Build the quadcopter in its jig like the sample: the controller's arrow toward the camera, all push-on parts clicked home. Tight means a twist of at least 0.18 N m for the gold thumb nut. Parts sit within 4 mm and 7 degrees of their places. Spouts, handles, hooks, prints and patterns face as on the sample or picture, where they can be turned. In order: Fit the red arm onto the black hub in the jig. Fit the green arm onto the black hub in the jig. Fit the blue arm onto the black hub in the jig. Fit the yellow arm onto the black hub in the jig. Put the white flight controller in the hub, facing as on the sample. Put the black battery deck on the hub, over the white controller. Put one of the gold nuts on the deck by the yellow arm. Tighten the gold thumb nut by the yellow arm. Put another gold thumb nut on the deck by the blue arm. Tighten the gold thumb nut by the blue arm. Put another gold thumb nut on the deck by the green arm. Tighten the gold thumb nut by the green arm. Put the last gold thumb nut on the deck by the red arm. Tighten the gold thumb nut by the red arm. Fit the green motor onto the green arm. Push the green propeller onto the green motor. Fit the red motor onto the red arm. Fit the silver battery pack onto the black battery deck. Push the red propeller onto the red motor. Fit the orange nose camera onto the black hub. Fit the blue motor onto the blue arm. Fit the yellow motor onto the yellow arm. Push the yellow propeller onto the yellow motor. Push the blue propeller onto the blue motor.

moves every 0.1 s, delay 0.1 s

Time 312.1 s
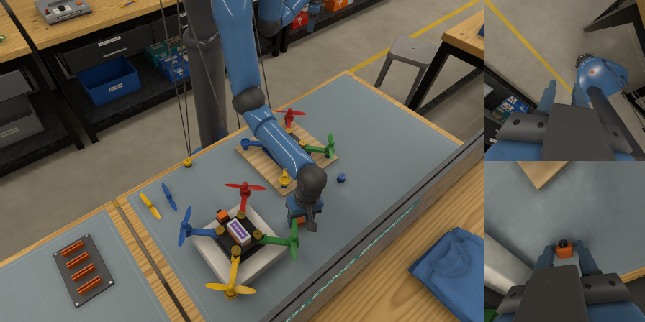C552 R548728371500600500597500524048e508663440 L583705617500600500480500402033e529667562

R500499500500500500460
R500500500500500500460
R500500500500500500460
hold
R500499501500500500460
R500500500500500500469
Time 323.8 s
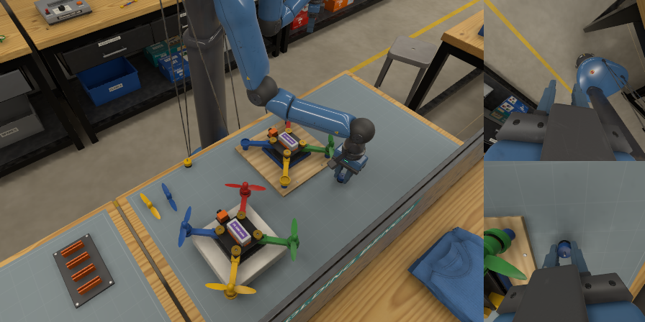C552 R588725413500600500573500431025e518663451 L583705616500600500480500402033e529667562

R499462500
R500453500500500499500
R501451500499500498500
R502451499496500493500
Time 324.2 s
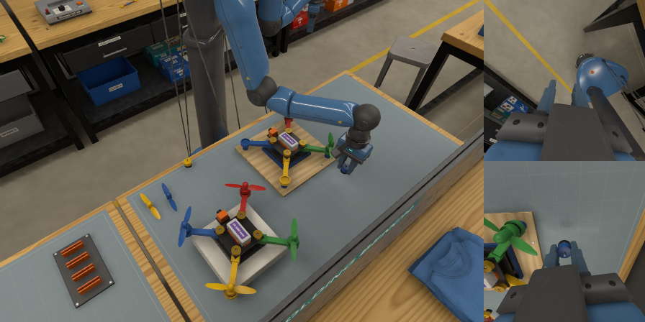C552 R589708413501600499573499431025e519663451 L583705616500600500480500402033e529667562

R504451498491500485500
R503461498491500484500
R502478499495501490500
R501492499498501496500
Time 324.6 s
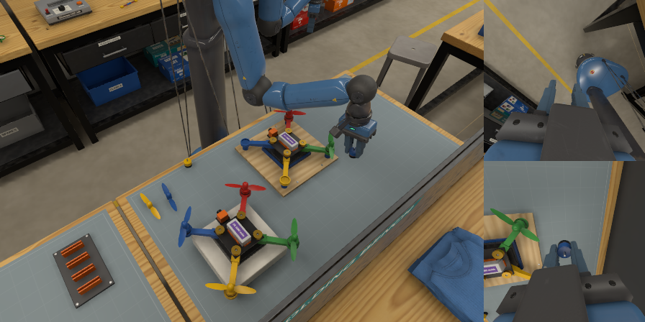C552 R590689413520597489570478432025e514665454 L583705617500600500480500402033e529667562

R501499499499500499500
hold
hold
hold
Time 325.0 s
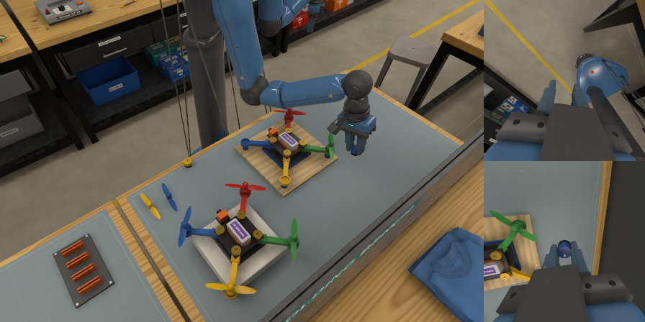C552 R590689412522597488570476432025e513665454 L583705616500600500480500402033e529667562

B500501497
B500503489
B501506477
B501510465
